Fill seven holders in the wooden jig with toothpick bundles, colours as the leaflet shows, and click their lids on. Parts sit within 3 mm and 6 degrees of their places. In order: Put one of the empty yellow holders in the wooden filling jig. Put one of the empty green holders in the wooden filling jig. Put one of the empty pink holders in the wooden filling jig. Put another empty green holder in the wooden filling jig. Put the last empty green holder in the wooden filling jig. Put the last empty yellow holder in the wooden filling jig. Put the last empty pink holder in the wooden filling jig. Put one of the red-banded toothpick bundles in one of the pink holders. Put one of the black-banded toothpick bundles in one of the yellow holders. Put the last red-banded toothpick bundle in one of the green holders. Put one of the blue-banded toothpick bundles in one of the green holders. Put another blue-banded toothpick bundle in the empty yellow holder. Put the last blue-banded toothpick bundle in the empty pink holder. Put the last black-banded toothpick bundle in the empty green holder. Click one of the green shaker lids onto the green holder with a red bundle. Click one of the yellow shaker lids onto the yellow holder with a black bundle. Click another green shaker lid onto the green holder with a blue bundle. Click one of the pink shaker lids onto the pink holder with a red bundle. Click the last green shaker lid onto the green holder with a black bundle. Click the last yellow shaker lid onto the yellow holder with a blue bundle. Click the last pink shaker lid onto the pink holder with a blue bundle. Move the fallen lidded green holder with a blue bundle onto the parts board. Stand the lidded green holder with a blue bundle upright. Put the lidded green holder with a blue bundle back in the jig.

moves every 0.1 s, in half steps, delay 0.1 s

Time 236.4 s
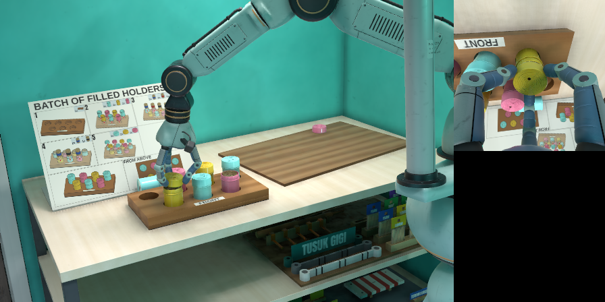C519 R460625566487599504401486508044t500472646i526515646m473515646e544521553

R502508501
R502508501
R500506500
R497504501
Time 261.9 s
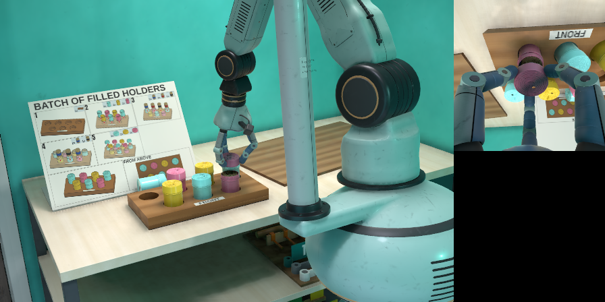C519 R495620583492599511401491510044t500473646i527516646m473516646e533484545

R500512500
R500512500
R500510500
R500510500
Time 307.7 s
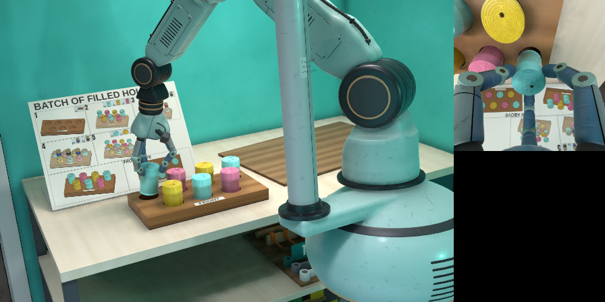C519 R443622578488599507401488500044t500470646i525514646m474515646e508500545

R492504498
R496508500
R500510500
R500508500
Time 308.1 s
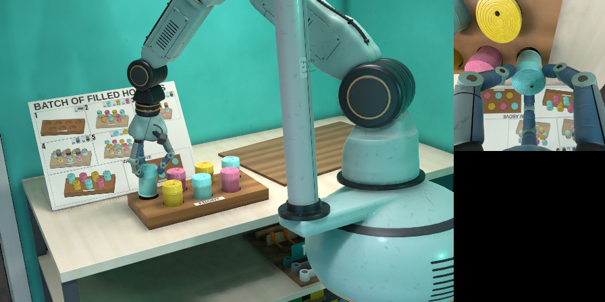C519 R442623578490599507401490500044t500470646i525514646m474515646e506502545

R500508500
R500506500
R501506498
R501506498
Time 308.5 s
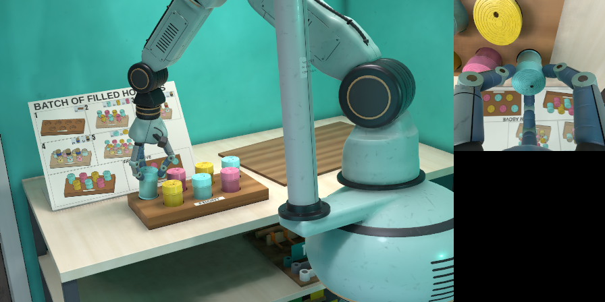C519 R443625577490599507401490500044t500470646i525514646m474515646e506502545

R503508499
R502508501499500497500
R497508501498500495500
R494508504496500494500
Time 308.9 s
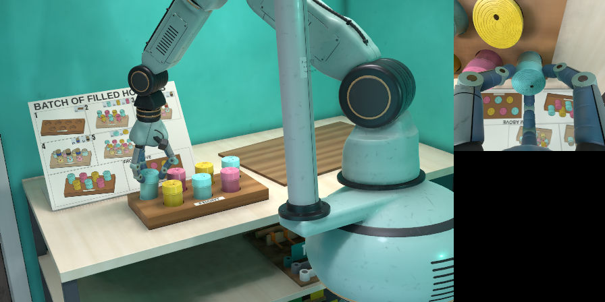C519 R443626578492599507400492500044t500470646i525514646m474515646e504504546

R494508504496500491500
R493508505494500490500
R492510503494500490500
R494510504495500493500
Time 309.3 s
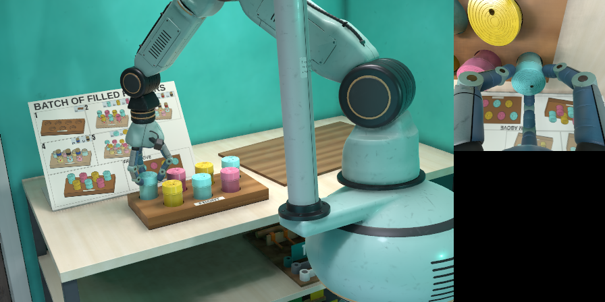C519 R441628578499600502400499500044t500470646i525514646m474515646e501509547

R496510503496500494500
R497508501
R498504499499500497500
hold
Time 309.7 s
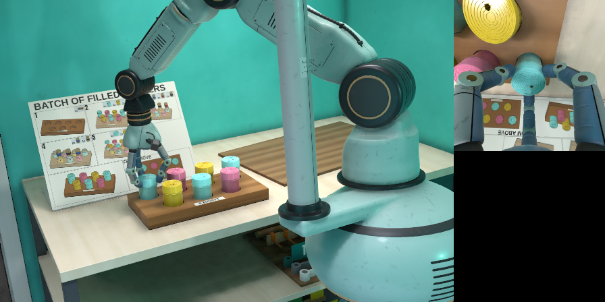C519 R441630579502600500400502500044t500469646i525514646m474515646e499512548

hold
R500502500t500513496i486492495m515491494
Rt500505498i494497498m506496498
R500500500t500499500i501500500m499500500
R500498500t500497500i503501500m498501500
R500484500t500496500i504502500m496502500
R503466499t500488500i512507500m489506500
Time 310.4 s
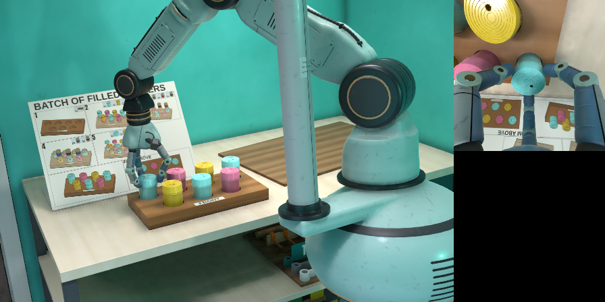C519 R441628579502600500400502500050t500466646i528515646m471516646e500511548

R506442496t500490500i510506500m491506500
R513422491t500494500
R527410482m498502500
R541408476
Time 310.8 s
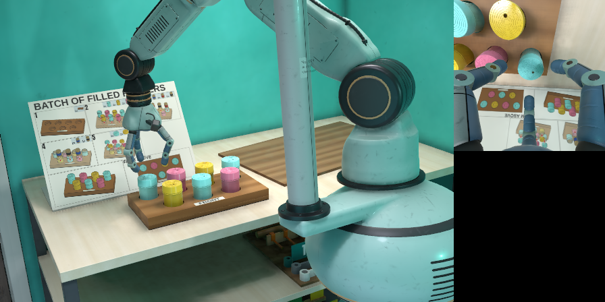C519 R444613577502600501400502500071t500457646i537521646m462522646e507500544

R556420470
R563434464
R560454465
R553468471
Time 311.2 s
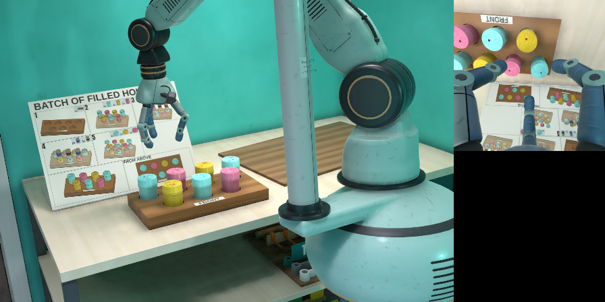C519 R456598569501600501400501500071t500457646i538521646m462522647e520486537

R538482479
R525492486
R512498495
R503498499
